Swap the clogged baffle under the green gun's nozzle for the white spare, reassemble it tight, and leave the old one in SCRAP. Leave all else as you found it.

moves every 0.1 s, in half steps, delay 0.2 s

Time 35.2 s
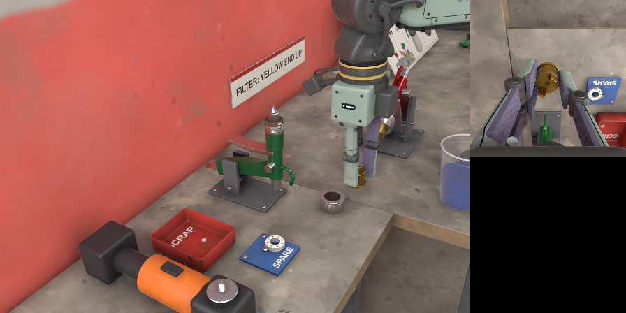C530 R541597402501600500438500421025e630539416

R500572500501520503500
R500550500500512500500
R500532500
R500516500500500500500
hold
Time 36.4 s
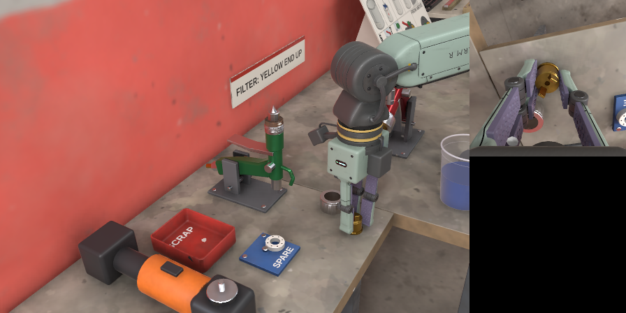C530 R541614401500600500427500432028e629546418

hold
hold
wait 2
R500480500
R500460500500502500500
R500436500500520500500
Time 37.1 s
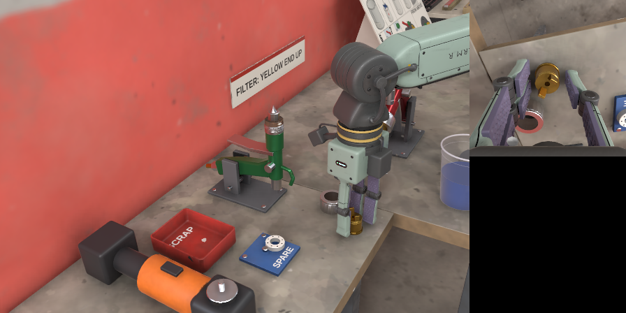C530 R541614401500600500427500432042e630545418

R500420500500540500491
R500402500500556500500e502448482
R499396502500562500500e497468489
R490394508500564500500e488466488
R482398515498564499500e477456484
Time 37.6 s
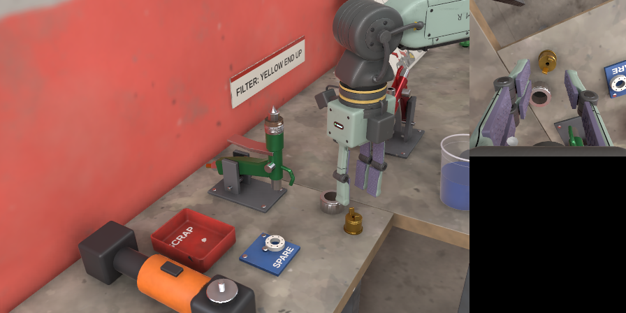C530 R541594401500600500410500457035e630535415

R466406526498564499500e459470491
R449414537500566500500e442474491
R435434549500564500500e430470488
R426452556500564500500e422468483
R421468560500564500500e415492490
